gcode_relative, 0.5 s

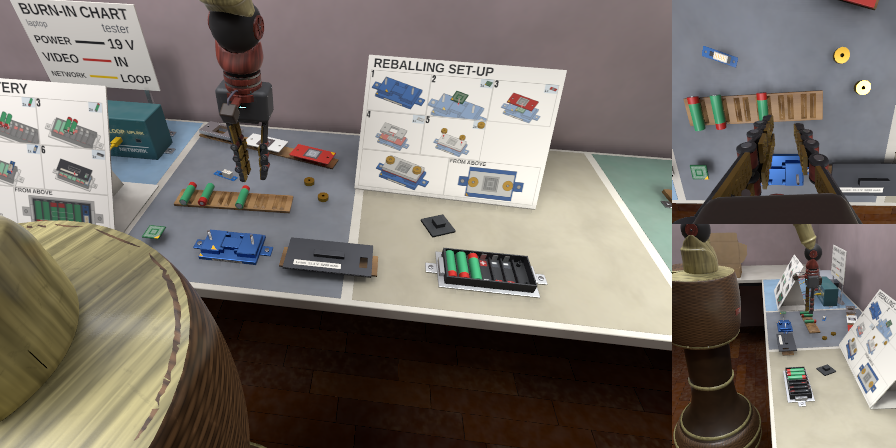R 549 112 107, -1 3 -100, 32 -95 -3, 26. Base. Camera 19 -302 569, 67 28 -69, 41 -91 2

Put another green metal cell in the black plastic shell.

G91 G1 X-0.6 Y37.1 Z-30.2 A-1.6 B-0.6 C0.5 S26.3
